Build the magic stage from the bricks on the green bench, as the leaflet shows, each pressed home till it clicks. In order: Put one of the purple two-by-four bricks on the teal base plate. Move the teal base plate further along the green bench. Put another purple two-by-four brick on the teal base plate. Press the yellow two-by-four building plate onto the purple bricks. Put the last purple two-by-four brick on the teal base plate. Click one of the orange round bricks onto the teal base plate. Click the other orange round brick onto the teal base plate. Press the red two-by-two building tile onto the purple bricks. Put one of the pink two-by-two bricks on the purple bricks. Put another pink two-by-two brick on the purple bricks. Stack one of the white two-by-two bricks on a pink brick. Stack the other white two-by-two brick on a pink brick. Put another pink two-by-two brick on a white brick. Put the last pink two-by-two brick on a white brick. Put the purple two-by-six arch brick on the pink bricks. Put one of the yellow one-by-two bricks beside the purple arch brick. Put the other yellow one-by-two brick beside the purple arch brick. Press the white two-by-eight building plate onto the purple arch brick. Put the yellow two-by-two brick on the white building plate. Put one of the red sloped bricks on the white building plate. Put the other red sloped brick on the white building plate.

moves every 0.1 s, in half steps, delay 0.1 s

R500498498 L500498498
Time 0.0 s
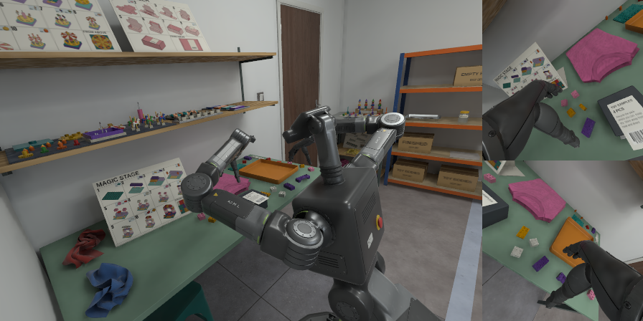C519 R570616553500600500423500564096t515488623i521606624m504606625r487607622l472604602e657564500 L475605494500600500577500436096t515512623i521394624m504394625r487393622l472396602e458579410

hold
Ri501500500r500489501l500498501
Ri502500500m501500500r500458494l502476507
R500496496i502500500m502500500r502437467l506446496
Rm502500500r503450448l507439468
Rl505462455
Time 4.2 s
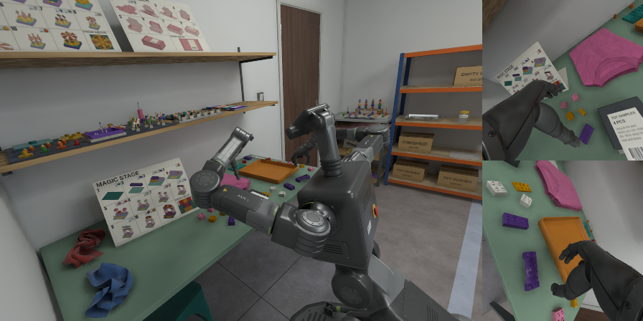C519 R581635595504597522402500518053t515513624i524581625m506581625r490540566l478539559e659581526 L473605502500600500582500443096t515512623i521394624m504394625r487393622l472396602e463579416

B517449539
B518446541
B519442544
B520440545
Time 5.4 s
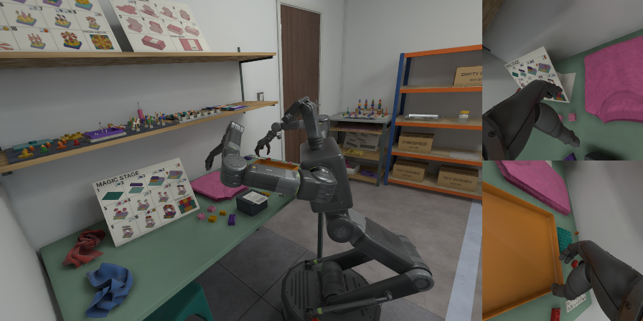C519 R525636659495597522402500479053t515513624i524581625m506581625r490540566l478539559e624581624 L461605532500600500598500478096t515512623i521394624m504394625r487393622l472396602e484579448

B514456534
B512461529
B511466525
R502496498 B509473520
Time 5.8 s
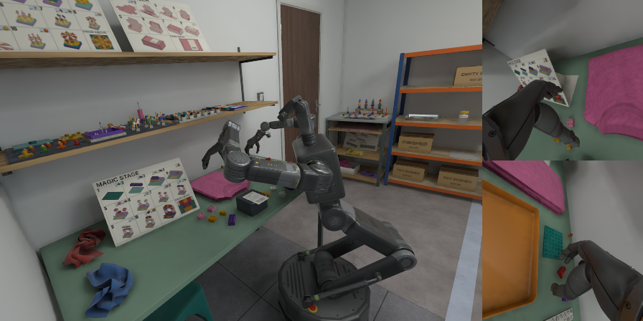C519 R507636671493597522405500470053t515513624i524581625m506581625r490540566l478539559e608581646 L456605538500600500599500488096t515512623i521394624m504394625r487393622l472396602e487579457

B506479515
B504486510
B502493506
hold
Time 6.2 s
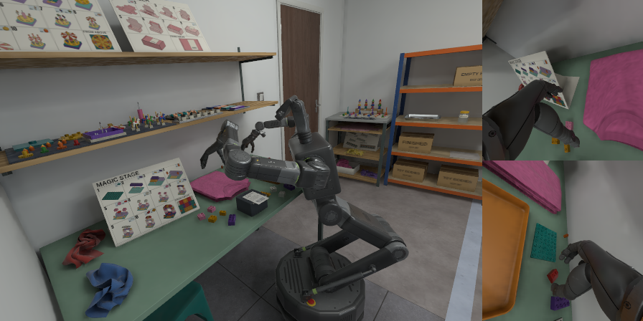C519 R499636676492597521406500466053t515513624i524581625m506581625r490540566l478539559e600581657 L454605541500600500600500492096t515512623i521394624m504394625r487393622l472396602e488579462

hold
hold
hold
hold
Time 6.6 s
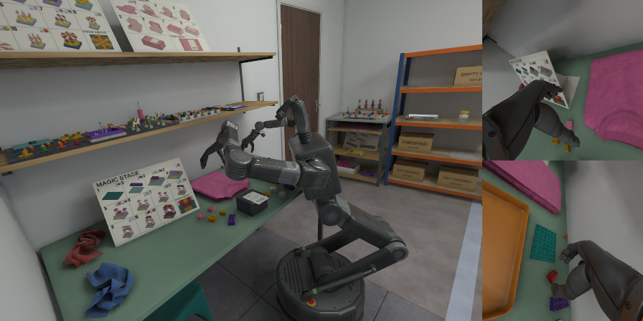C519 R499635675492597521406500466053t515513624i524581625m506581625r490540566l478539559e599581658 L454605540500600500600500492096t515512623i521394624m504394625r487393622l472396602e489579462

hold
hold
R502498502500498500500
R501502520500492500500
R500508542500482500500
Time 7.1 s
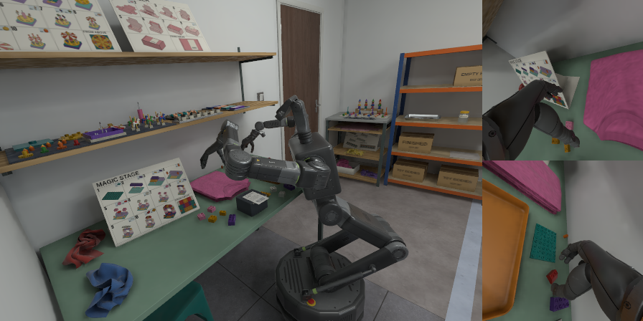C519 R499636676492597521406500465053t515513624i524581625m506581625r490540566l478539559e599581658 L454605541500600500600500492096t515512623i521394624m504394625r487393622l472396602e489579462

R499512564500474500500
R498516580500466500500
R498518590500462500500
R498520590502462500500
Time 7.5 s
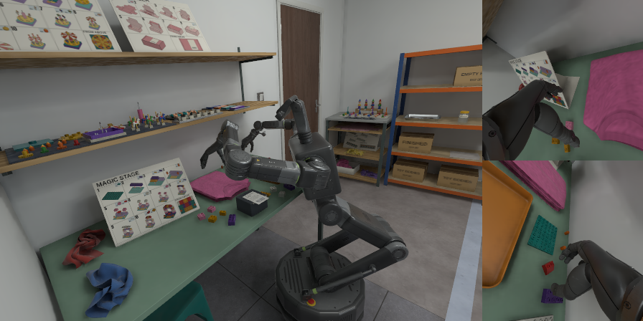C519 R499638688489598519413500450053t515513624i524581625m506581625r490540566l478539559e593589661 L454605541500600500600500492096t515512623i521394624m504394625r487393622l472396602e489579463

R499524574502468500500
R500528554502474500500
R503530530502482500500
R502528510
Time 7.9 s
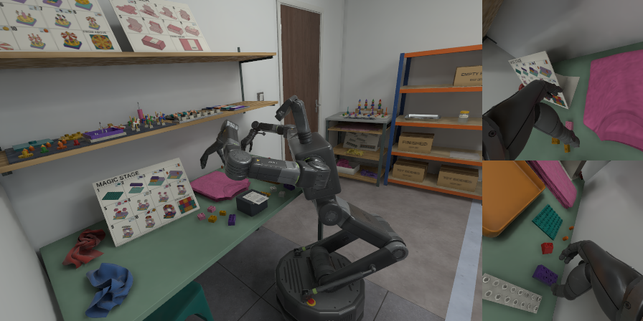C519 R498644703484598516427499432053t515513624i524581625m506581625r490540566l478539559e578600664 L453605541500600500600500492096t515512623i521394624m504394625r487393622l472396602e489579462

R504516500
hold
R502496498500500500500
hold
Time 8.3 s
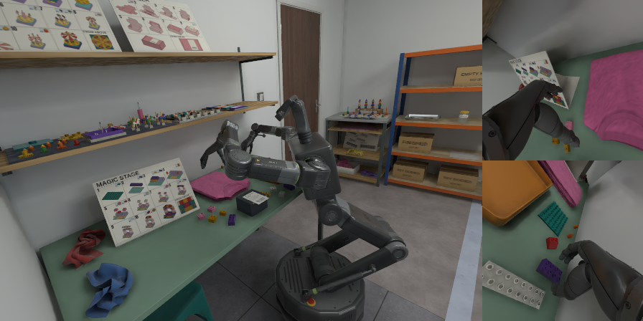C519 R498648704484597516430500429053t515513624i524581625m506581625r490540566l478539559e575602664 L454605541500600500600500492096t515512623i521394624m504394625r487393622l472396602e489579462

hold
hold
R502498496
R500502494
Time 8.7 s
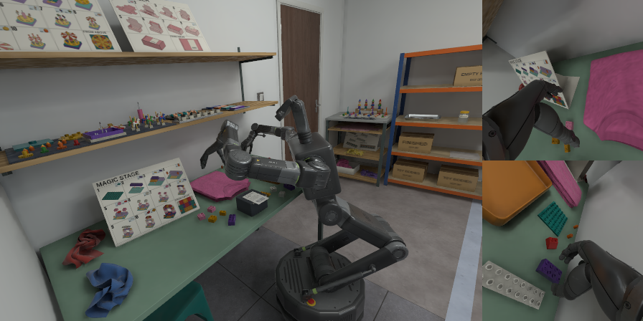C519 R498648704484597515430500429053t515513624i524581625m506581625r490540566l478539559e575602664 L453605541500600500600500492096t515512623i521394624m504394625r487393622l472396602e489579462

R498504492
R498506492
R500508494
R502508496
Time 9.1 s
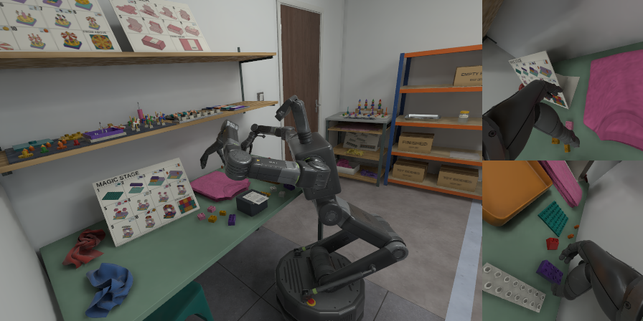C519 R497649704484598516430500429053t515513624i524581625m506581625r490540566l478539559e575602664 L453605541500600500600500492096t515512623i521394624m504394625r487393622l472396602e489579462

R502508498
R502510498
R502510498
R502510498
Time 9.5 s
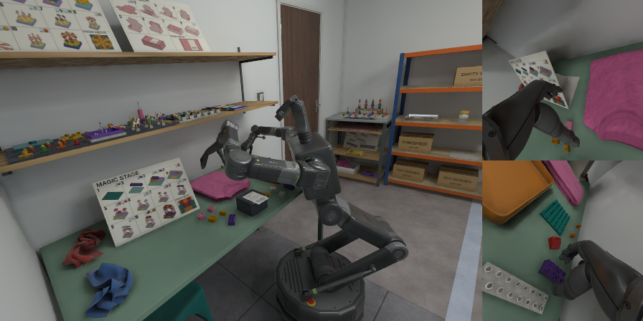C519 R497652704484597516430500429053t515513624i524581625m506581625r490540566l478539559e575602664 L454605541500600500600500492096t515512623i521394624m504394625r487393622l472396602e489579462

R502508498 L502498498
R502510498
R502508498
R502508496
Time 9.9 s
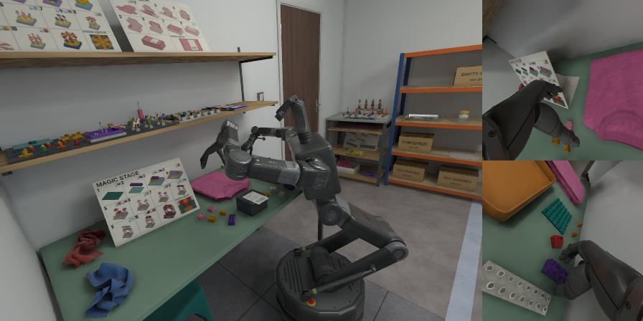C519 R497654704484598515430500429053t515513624i524581625m506581625r490540566l478539559e575603664 L454605541500600500600500492096t515512623i521394624m504394625r487393622l472396602e489579462

R502508496
R502510498
R502510498
R502496498
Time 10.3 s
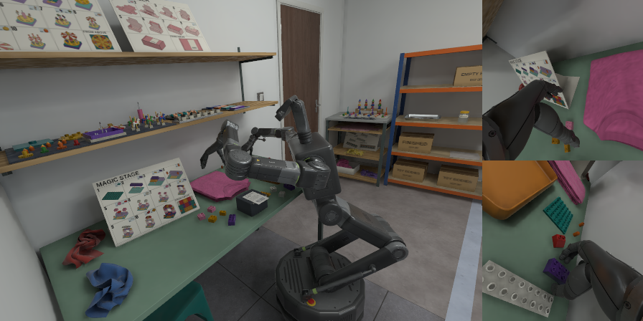C519 R497656703484597515430499429053t515513624i524581625m506581625r490540566l478539559e575603664 L454605541500600500600500492096t515512623i521394624m504394625r487393622l472396602e489579462

Ri500500501
hold
hold
hold
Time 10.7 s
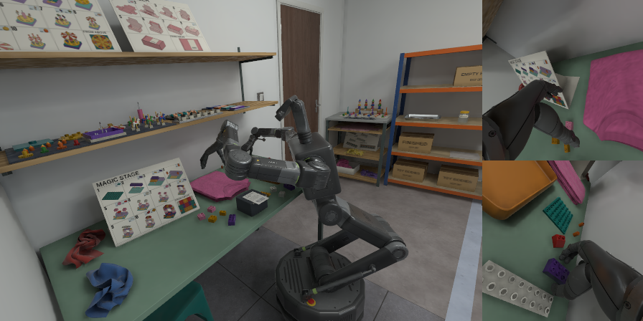C519 R497656703484598515430499429053t515513624i524581625m506581625r490540566l478539559e575603664 L453605541500600500600500492096t515512623i521394624m504394625r487393622l472396602e488579463

hold
R502494498502500500500t500505500i500496500m500496500
R502492498i500495500
Ri500495500m500495501
Rt500504501i500495500m500496501
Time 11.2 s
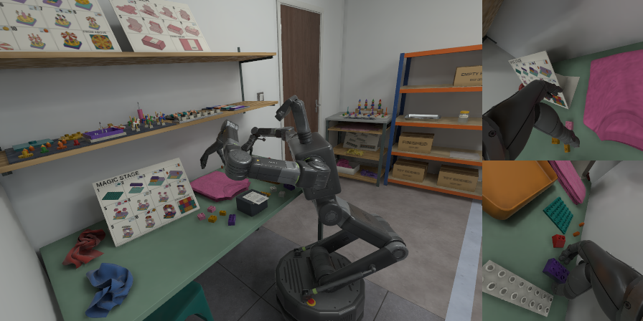C519 R497656703484597516430500429046t515516624i523578626m506578625r490540566l478539559e575603664 L453605541500600500600500492096t515512623i521394624m504394625r487393622l472396602e489579462

Rt500503500i500495500m500495500
Rt500504500i500495500m500494500
Rt500504500i500494500m500494500
Rt500504500i500494500m500495500
